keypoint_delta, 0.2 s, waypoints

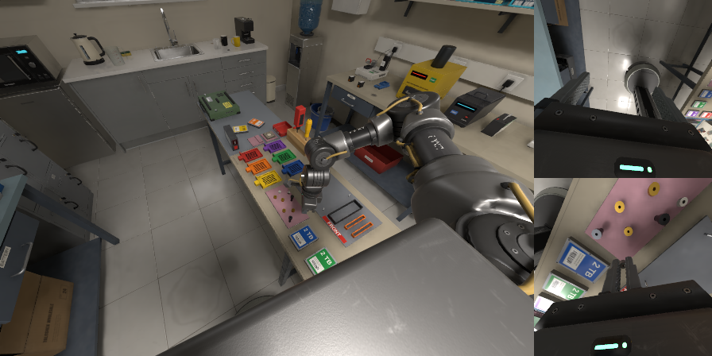R 153 635 368, -1 100 0, 13 0 99, 11. L -548 265 155, 0 100 0, 92 0 39, 110. Base. Camera 702, 0 77 64, 100 0 0

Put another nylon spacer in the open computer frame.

R539491518500500505499500496 L501499501500501499500501499 B500500500
